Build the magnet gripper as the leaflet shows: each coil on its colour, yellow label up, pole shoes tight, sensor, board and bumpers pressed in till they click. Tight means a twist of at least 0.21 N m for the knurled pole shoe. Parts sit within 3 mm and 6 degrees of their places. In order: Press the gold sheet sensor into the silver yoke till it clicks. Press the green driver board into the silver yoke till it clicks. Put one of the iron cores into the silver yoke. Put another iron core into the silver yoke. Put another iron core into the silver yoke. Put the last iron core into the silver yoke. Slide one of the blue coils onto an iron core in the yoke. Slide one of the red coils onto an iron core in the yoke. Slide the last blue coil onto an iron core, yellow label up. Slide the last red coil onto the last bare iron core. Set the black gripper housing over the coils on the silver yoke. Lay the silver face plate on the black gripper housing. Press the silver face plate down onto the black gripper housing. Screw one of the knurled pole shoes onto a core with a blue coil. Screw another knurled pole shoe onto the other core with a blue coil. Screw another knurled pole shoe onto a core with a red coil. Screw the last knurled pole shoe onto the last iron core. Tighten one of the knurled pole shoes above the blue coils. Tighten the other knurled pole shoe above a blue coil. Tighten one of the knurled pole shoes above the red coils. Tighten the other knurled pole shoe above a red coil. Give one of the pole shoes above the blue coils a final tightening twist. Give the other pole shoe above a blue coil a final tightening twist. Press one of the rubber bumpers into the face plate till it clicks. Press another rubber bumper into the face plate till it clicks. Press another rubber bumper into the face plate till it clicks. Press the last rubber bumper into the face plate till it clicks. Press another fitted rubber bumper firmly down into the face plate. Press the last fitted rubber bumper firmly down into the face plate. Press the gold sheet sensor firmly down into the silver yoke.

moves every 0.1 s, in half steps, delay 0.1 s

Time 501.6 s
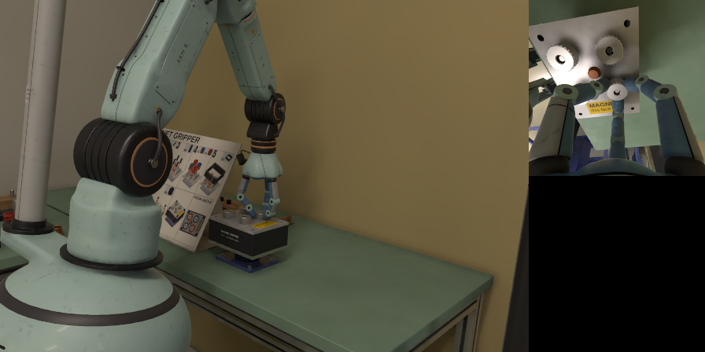C512 R506587546500600500599500513022t500481646i518509646m485511646e477458497

R500498500501508498500
R502498501500508500500
hold
R500498500500504500500i466484475m529476475
hold
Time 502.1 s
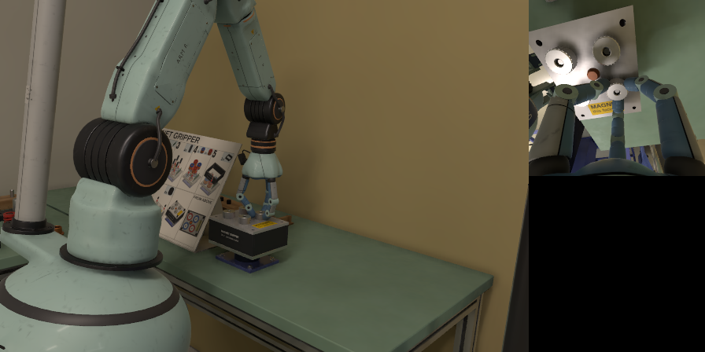C512 R506587546500600500600500508022t500481646i518509646m485511646e477458497

R502498501500504500500
hold
R500498500500504500500
hold
hold
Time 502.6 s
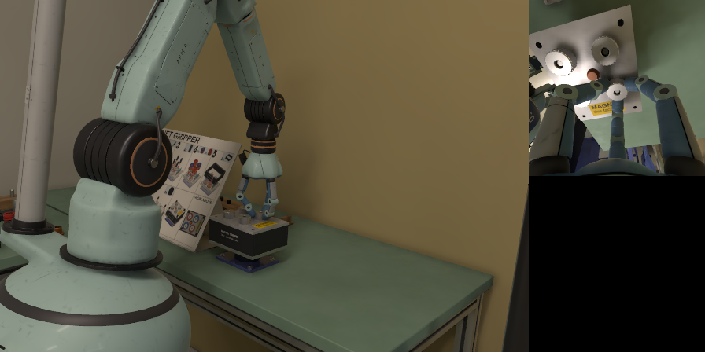C512 R506587546500600500600500506022t500481646i518509646m485510646e477458497

R502498501500504500500
hold
R500498500500504500500
R500498500500504500500i465485475m528476475
R502498501500506500500
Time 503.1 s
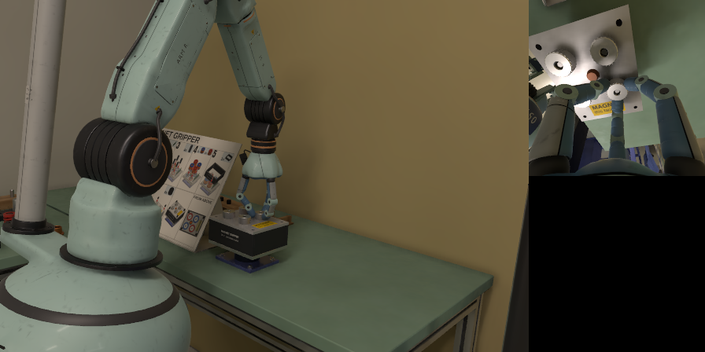C512 R506587546500600500600500504022t500481646i518509646m485510646e477458497

R502498501500508500500
R500498500500508500500
R500498500500508500500
R500498500500508500500
R500498500500508500500
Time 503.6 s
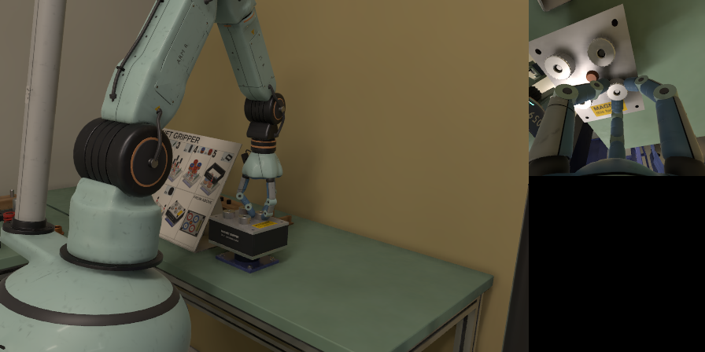C512 R506587546500600500600500497022t500481646i518509646m485510646e477458497

R502498501500506500500
R502498501500506500500
hold
hold
R500498500501504498500t501527484i465487475m528475475
